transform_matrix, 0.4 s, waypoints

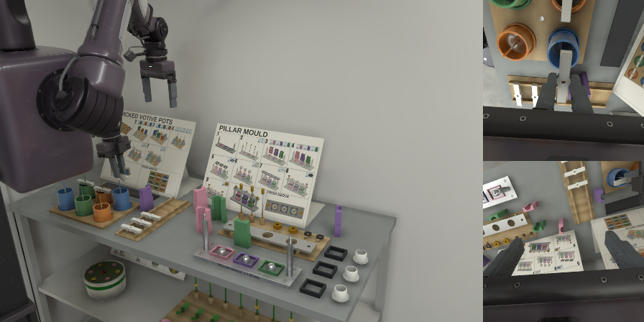R 471 85 421, 0 0 -100, 0 100 0, 110. L 420 289 146, 3 -12 -99, 98 20 0, 18. Base. Camera -325 -970 729, 69 63 -37, 67 -75 -3
right matrix: -1.000 0.000 -0.002 0.471 0.000 1.000 -0.002 0.085 0.002 -0.002 -1.000 0.421; gripper: 0.110
left matrix: -0.198 0.980 0.025 0.420 0.972 0.199 -0.123 0.289 -0.126 0.000 -0.992 0.146; gripper: 0.018
base: 0.000 0.000 0.000

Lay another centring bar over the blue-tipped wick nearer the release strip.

right matrix: -1.000 -0.001 -0.001 0.472 -0.001 1.000 -0.001 0.085 0.001 -0.001 -1.000 0.421
left matrix: -0.198 0.980 0.030 0.417 0.973 0.200 -0.119 0.295 -0.123 0.006 -0.992 0.145; gripper: 0.012
